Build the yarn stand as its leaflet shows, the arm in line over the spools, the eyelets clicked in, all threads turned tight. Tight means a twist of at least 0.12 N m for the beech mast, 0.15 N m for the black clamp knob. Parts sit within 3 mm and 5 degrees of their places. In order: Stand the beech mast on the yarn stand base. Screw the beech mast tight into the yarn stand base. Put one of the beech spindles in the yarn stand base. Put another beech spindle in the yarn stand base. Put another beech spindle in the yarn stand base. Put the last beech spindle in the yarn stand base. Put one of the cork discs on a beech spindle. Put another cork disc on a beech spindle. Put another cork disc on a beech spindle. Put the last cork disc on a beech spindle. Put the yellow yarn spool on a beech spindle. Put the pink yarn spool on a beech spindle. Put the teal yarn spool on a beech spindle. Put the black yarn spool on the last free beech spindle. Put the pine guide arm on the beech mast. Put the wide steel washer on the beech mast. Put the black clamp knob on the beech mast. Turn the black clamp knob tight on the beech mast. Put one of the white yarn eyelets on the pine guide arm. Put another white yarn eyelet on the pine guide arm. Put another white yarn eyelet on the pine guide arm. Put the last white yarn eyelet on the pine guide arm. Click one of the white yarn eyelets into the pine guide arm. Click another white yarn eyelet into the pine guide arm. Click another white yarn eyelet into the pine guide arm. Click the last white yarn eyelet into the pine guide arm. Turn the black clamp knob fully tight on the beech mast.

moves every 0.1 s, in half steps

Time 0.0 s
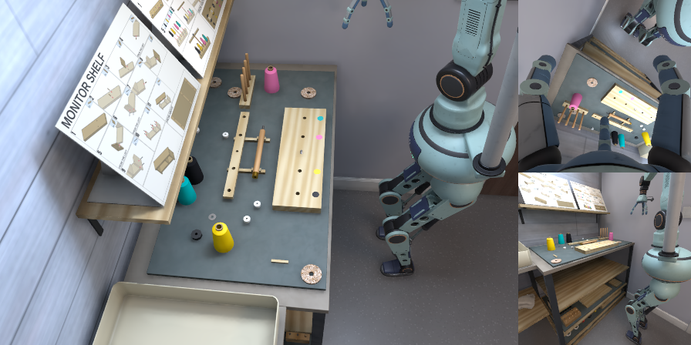C553 R574723571500600499494499400142t500418647i571541647m429541647e628642505

Rt500501500i499500500m501500500
R487508489498504499500t500512500i490494500m510494500
R468522474497510501500
R450534461495520502500t500511499i491495499m509495499
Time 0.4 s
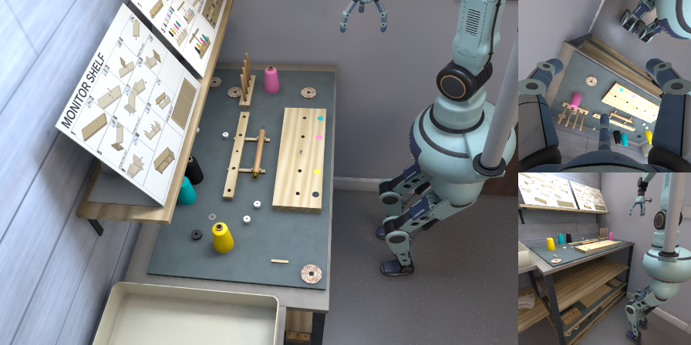C553 R570726567500600498488498401126t500429647i561535647m439535647e628642506

R437542450490530502500t500507499i491495499m509495499
R433546446486534502500t500506500i490495500m510495500
R433548446486534502500t500505500i490494500m510494500
R433548446487534500500t500506500i489494500m511494500
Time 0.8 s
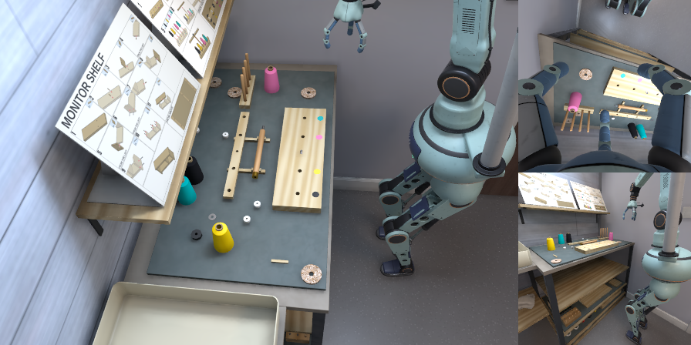C553 R555736554499599489464489408105t500436647i551530647m449530647e622643511

R433546446487536498500t500507500i490494500m510494500
R433548446487536498500t500508500i490494500m510494500
R429550444486536498500t500508500i490494500m510494500
R428548443486536498500t500508500i490494500m510494500
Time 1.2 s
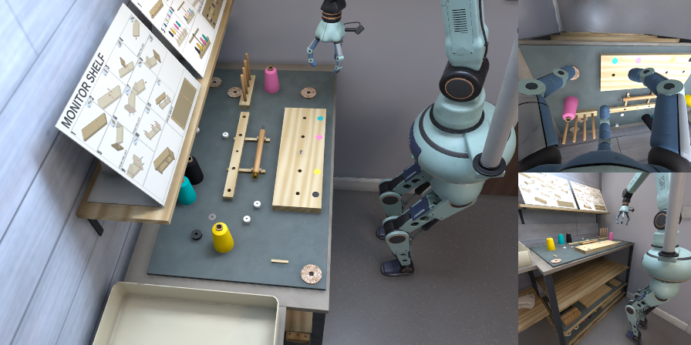C553 R540747541498598480439483422080t500446646i539523647m461523647e611646516

R428548441487536496500t500509500i490494500m510494500
R428548441487534494500t500509500i490494500m510494500
R425550439486534493500t500512500i496497500m504497500
R425548439486534493500t500512500i496497500m504497500
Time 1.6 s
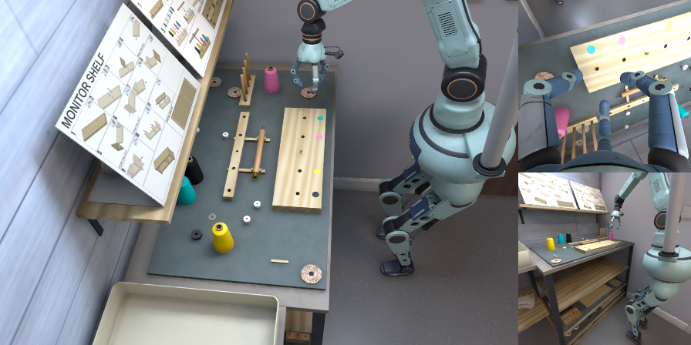C553 R526756530497596473423481439059t500456647i530517647m470517647e598651519

R424548437486536493500t500512500i497498500m503498500
R421548438486536493500t500503500i494497499m506497499
R421548438486534491500t500511496i482490493m518490493
R423546439487534489500t500504499i495497499m505497499
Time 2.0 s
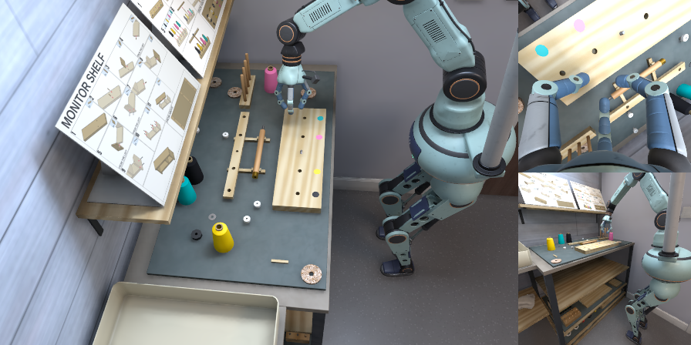C553 R510767515497594465408483464042t500466646i523513645m477513645e583661519

R424546437487534489500t500513497i488493495m512493495
R424544437485534490500t500498502i509505503m491505503
R424544437485534490500i509505503m491505503
R421544438486534489500
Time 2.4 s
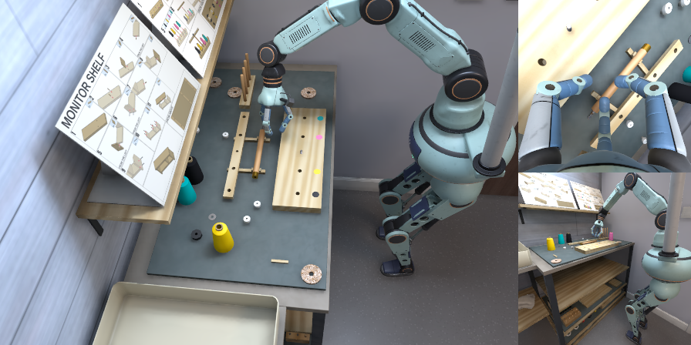C553 R491778499495590456401491493041t500470646i524514646m476514646e569673516

R422544436486532487500
R435538446489528490500
R454532462492522494500
R473520478493514497500
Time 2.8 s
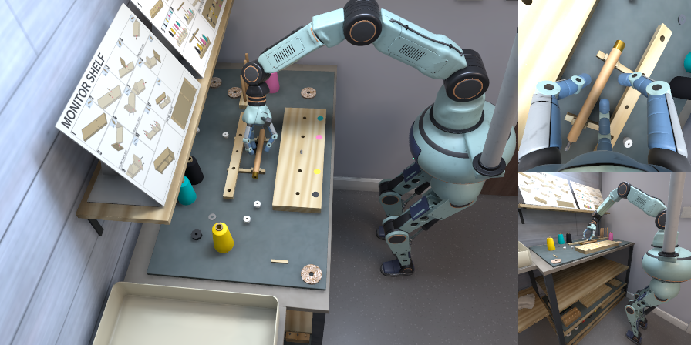C553 R479786488494587451401500512046t500469646i527515647m473515647e558686513

R488510492
hold
hold
R499498502
hold
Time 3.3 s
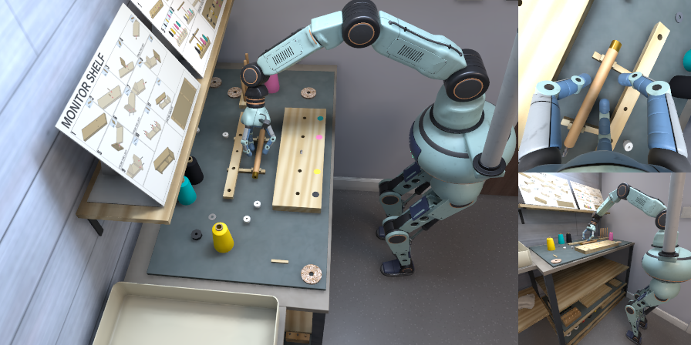C553 R478786487493586450401500514046t500469646i527515647m473515647e557688513

R501502503
R503510504
R504518506
R504524506
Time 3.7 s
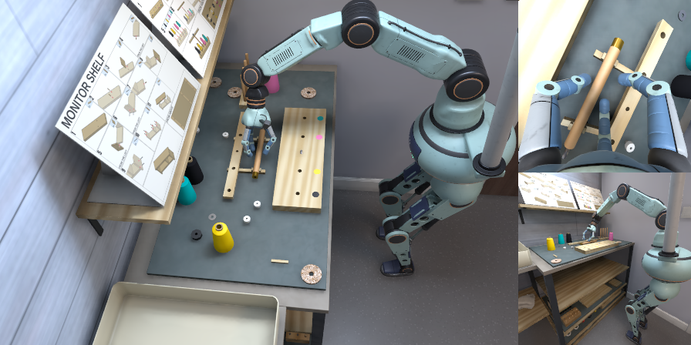C553 R478788488493586450401500514046t500469646i527515647m473515647e557689513

R501526503
R500524500
R501518498
hold
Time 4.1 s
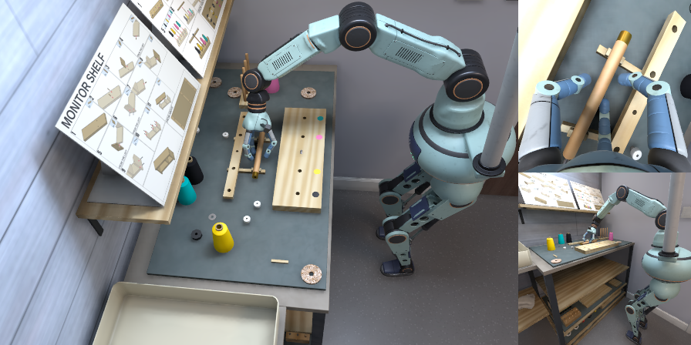C553 R479793489493586450401500513046t500469646i527515647m473515647e556691514

R500502500
hold
hold
Rt500507500i494497500m506497500
Rt500511500i490494500m511494500
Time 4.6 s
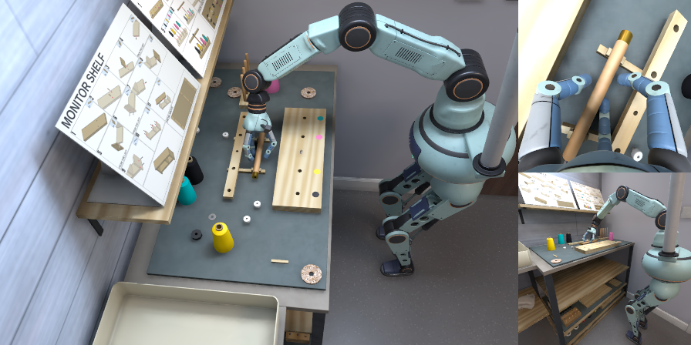C553 R479794489493586450401500514041t500472646i525514647m475514647e555691514

Rt500512500i489494500
Rt500512500i489494500m511494500
Rt500504498i494497497m506497497
Rt500513493i483489489m517489489
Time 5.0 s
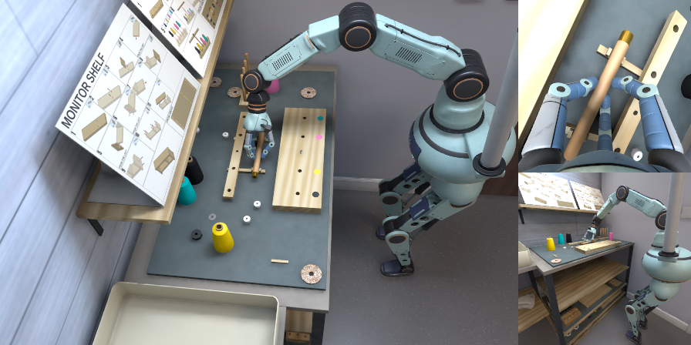C553 R479794489493586450401500514022t500480647i515510647m484510647e556691514

Rt500523485i473483478m527483478
Rt500526484i474482479m527482478
R500496500t500529483i480481483m523481482
R500482500t500530482i486481487m517482485
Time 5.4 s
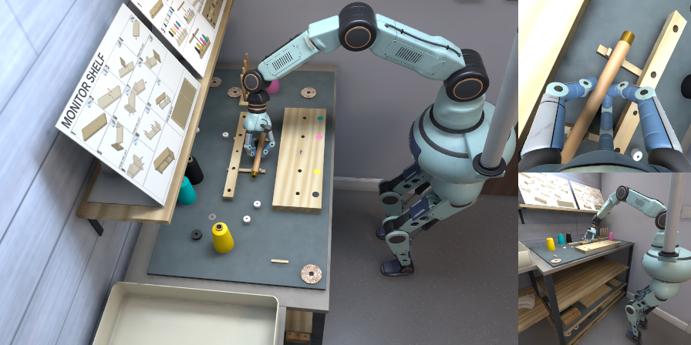C553 R479793489493586450401500514011t500480646i505509641m493509642e556691514

R500468500502500501500t500528483i487481488m516481486
R507458499508500502500i487480487
R514454498515500501500
R524456496525502499500t500529483i489479488m516480485
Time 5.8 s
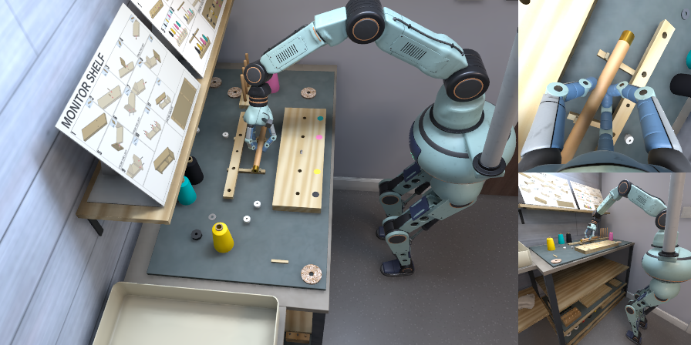C553 R480785489492589455401498514011t500480646i505508641m493508642e560684512

R529464494534502499500
R532468493538500499500t500530482i490479488m514480486
R530474492539500497500
R528476493538502496500i491479489
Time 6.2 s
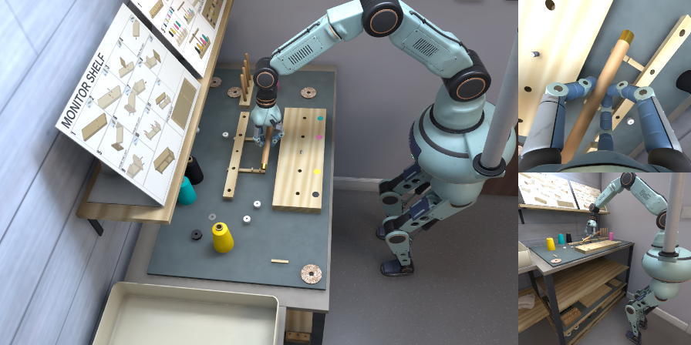C553 R488778488493599484401495513011t500479646i505508641m493508642e567674504

R529478494538502494500t500530481i492478489m513480487
R529480494538500494500
R528482493538500494500t500531481i493478490m512479487
R528482493538502494500
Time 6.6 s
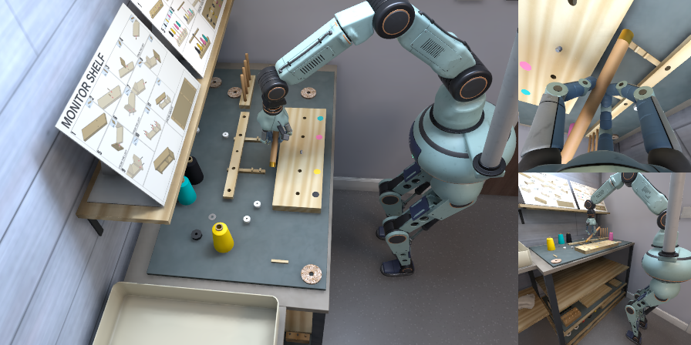C553 R494773488497599513401495512011t500479646i505507641m493507642e571670497

R528482493538502494500i495478491m510479488
R527484495539502492500
R527484495537502491500
R528486493537502491500t500532479i497477491m509479488
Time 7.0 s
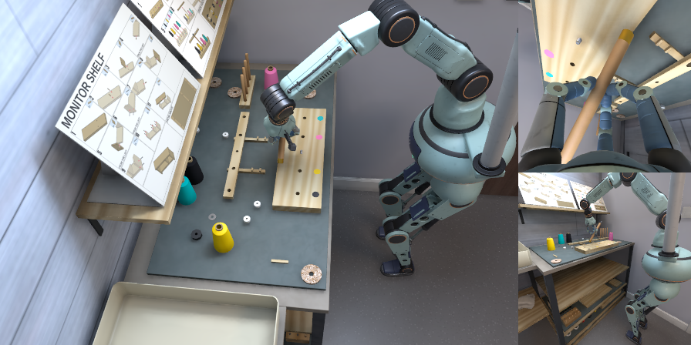C553 R500769488502591540401496512011t500479646i505507642m493507642e572671489

R529486494539502492500
R529486494539500492500
R527488495537502491500i498478492m508478489
R529490494537502491500
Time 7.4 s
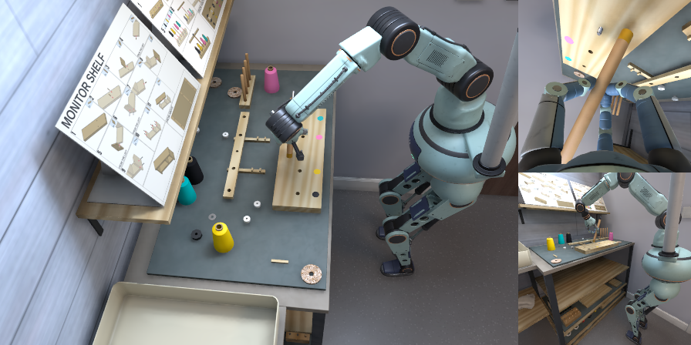C553 R506766487506578562401498512011t500478646i505507642m493506642e571675481

R529490494537502491500
R529490494537502493500
R529494496534502494500
R523500498528502493500
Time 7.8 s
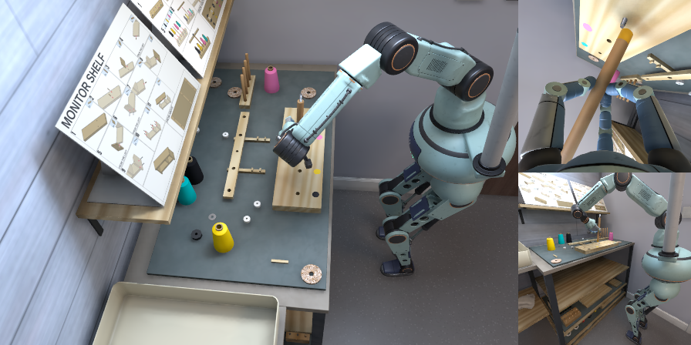C553 R513763487511556582401500513011t500478646i506506642m493506642e569681474

R516504499520502496500
Rt500534478i499479493m507479489
R503502499503500499500
hold
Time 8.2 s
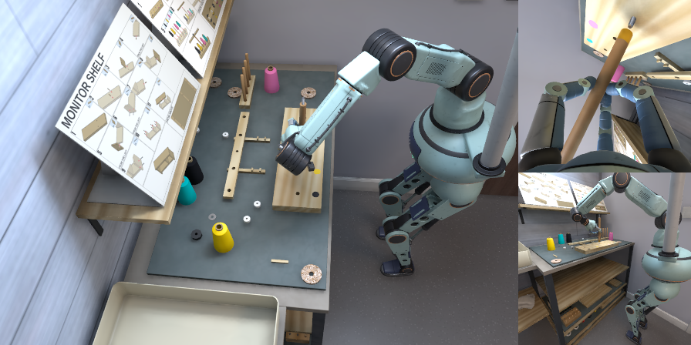C553 R514764487512550586401500514011t500478646i506507642m493506642e568684472

R500500500
R499500502
R497508501497500496500
R497514501496500494500
R497508501
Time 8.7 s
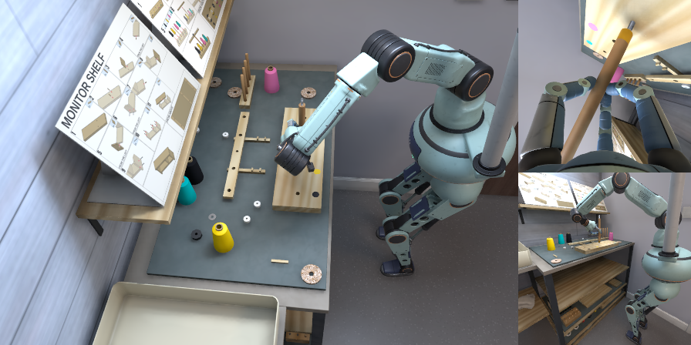C553 R514766487513551585401502514011t500478646i506507642m493506642e567685472

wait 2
R500500500
hold
R501500498
R501504498
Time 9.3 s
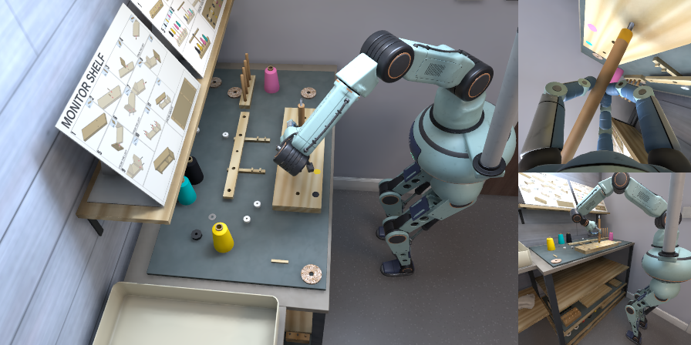C553 R514766487513551585401503514011t500478646i506507642m493506642e567685472

R500510500
R500514500
R500516500
hold
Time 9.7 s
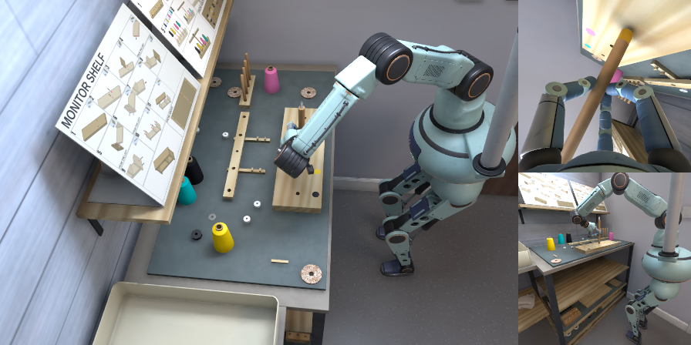C553 R514768487513551585401503513011t500478646i506507642m493506642e566686471

hold
R501502498t500527485i497486495m508486492
Rt500510496i499496499m502495498
R500500496t500499500i501500500m499500500
R499498493t500497500i503501500m497501500
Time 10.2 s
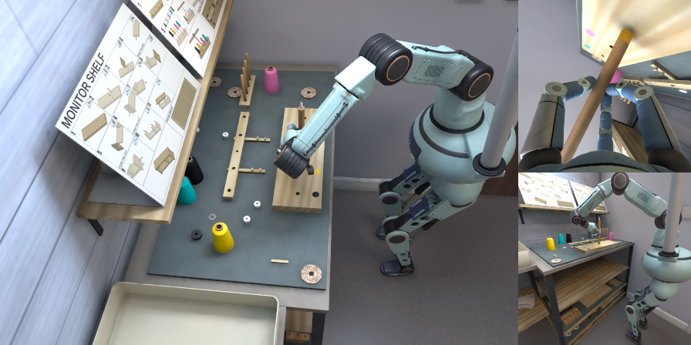C553 R514769487513551585401503513013t500477647i506508642m492508643e566687471

R498490481t500495500i505502500m496501500
R496480467t500493500i515506503m487505502
R495470460496500498500t500495500i515506504m484506503
R496462462493498497500t500499500m488505503
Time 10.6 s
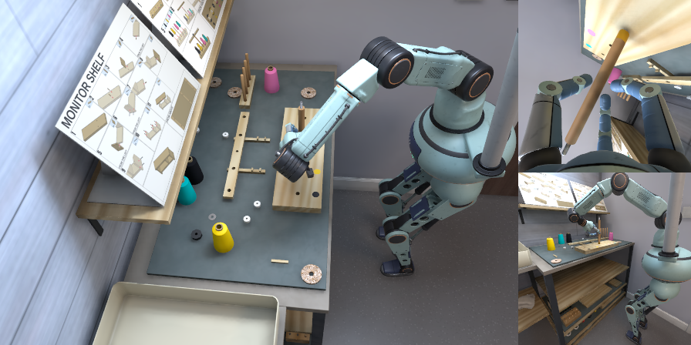C553 R513765480513552584401503513032t500470647i517512644m482511645e567687469

R499446475483494494500t500502500i507502502
R499434488474490490500m499501501
R503430499468488489500
R502436505467488491500
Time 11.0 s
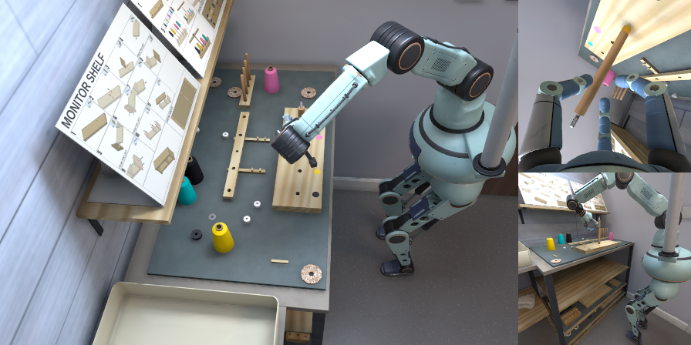C553 R513752477512565575401512505040t500472647i523514646m476514647e573677473

R502442510467488491500
R504448511466486492500
R503450512465486494500
R504456515465486494500
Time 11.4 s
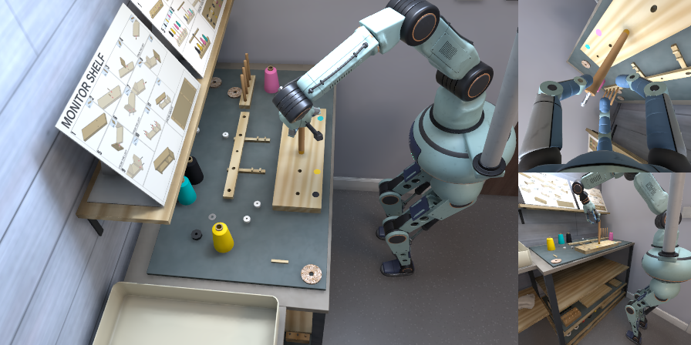C553 R513740478509582556402517491039t500472647i523514646m476514647e581665483

R505458518467486495500
R505462518466486497500
R504464520465486499500
R506468520465486499500
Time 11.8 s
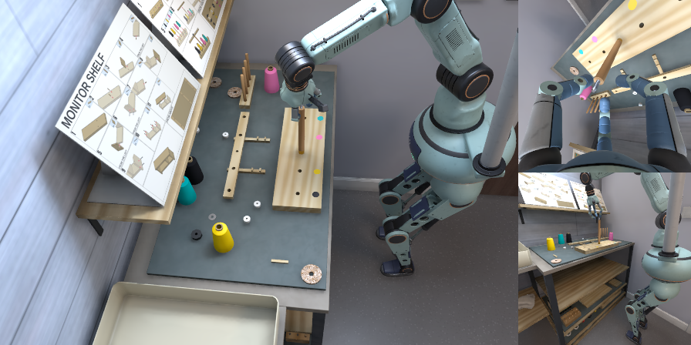C553 R514732482506594534404515476039t500472647i523514646m476514647e590656492

R507472521467484500500
R505474522468484502500
R506480520469484505500
R507490519471484504500
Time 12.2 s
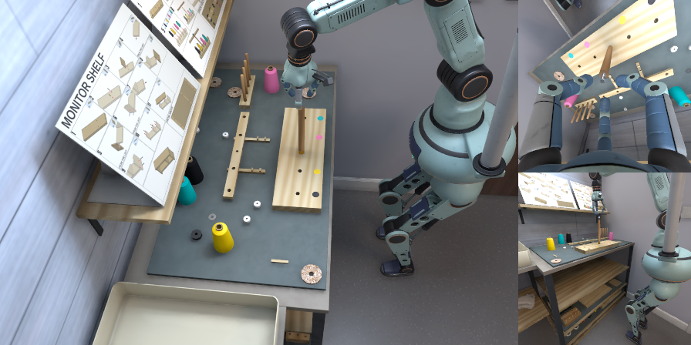C553 R515727485503599513407508463039t500472647i523514646m476514647e598651500

R505506513481488502500
R502524505490494502500
R500544500496496500500
R500558500
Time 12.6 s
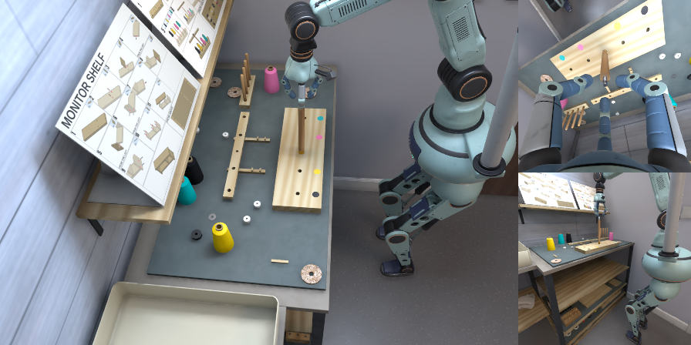C553 R516732487501600500411501455039t500472647i523514646m476514647e599650502

R500560500500500500500
R500550500
R500528500
R500510500
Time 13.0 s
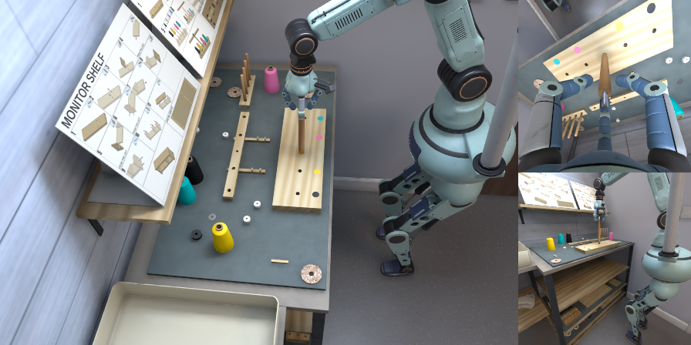C553 R516742487501600500411501455039t500472647i523514646m476514647e597651502

hold
hold
Rt500506500i496497501m505496500
Rt500512500i491494501m511493500
Rt500512500i490494500
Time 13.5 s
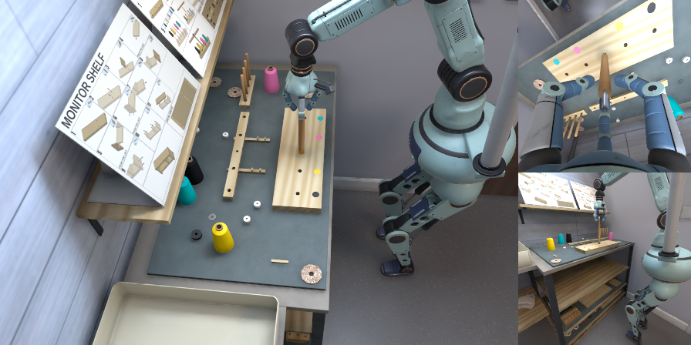C553 R516742487501600500411501455035t500475647i522513647m478513647e597651502

Rt500509500i492495500
Rt500508497i489494495m510494495
Rt500516491i480489487m521488486
R500500500500508500500t500518489i477487483m524486483
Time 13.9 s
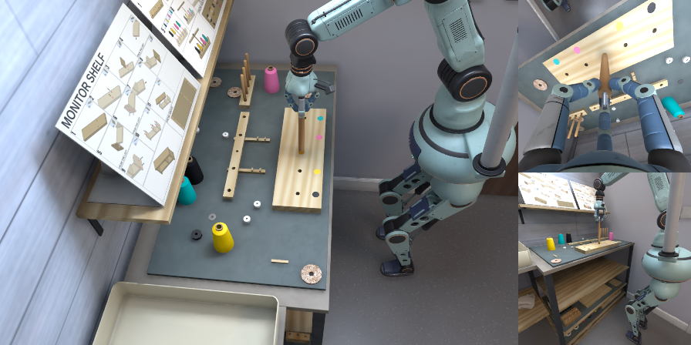C553 R516742487501600500410501455015t500485646i513507646m486508646e597651502

R500500500500544500500t500516491i479488486m522487485
R500500500500582500500t500517490i478488485m523487484
R500500500500600500500t500518489i476487483m525485482
R499502502500604500500t500521487i473485480m528483479
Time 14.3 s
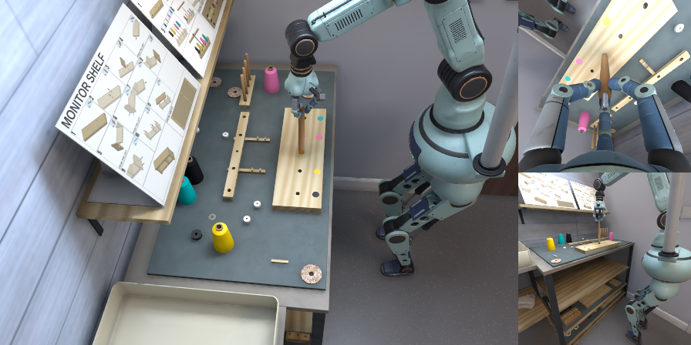C553 R516742487501600500400501506014t500486645i513507646m487508646e597651502

R499502502500606500500t500523485i470484476m530482475
R500502500500604500500t500525484i468484474m531481474
R500502500500606500500i468484475
R499502502500604500500
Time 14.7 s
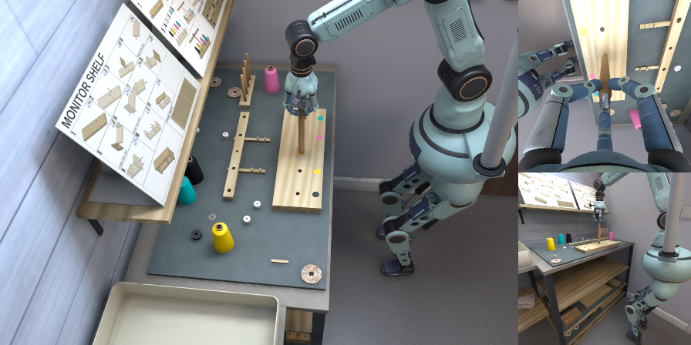C553 R516743487501600500434501575013t500486645i513506645m487508646e597651502

R499502502500604500500
R499502502500604500500
R501502503500606500500
R501502503500604500500
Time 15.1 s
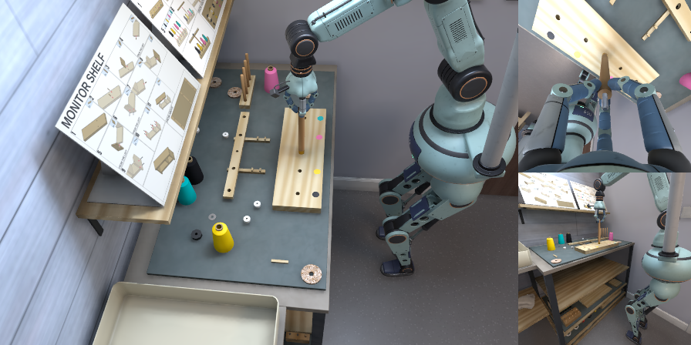C553 R516743487500600500509500600013t500486645i513506645m487508645e597651502

R499502502500602500500
R501502503501604498500
R502502501501604498500
R502502501500596500500
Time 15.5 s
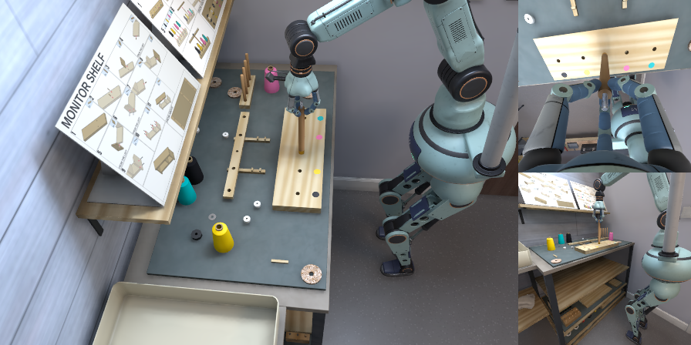C553 R516743487501600500577499564013t500486645i513506645m487508646e596651502

R502502501500560500500
R502502501500522500500
Ri468485475m530480475
hold
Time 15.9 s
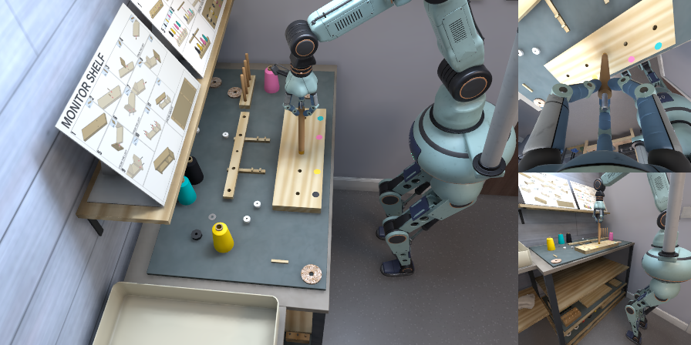C553 R516743487500600500591500541013t500486645i513506645m487508646e597651502

Rt500519489i474488483m524484483
R502500501t500507497i491496496m509494496
Rt500499500i501500500m500501500
R500498500t500497500i503501500m498502500
R500498500500492500500t500496500i504502500m496503500
